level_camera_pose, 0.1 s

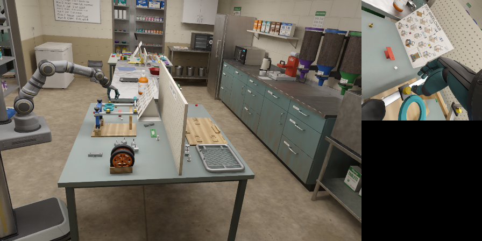R -449 616 1809, 1 100 0, 76 0 64, 28, tips 13 19 104, 18 59 105, 3 60 105. Base. Camera 831, 3 38 92, 100 -8 0
R388654702501600500576500564028t500500500i500500500m500500500 B500500500

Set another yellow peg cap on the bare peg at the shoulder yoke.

R386654701t500499500
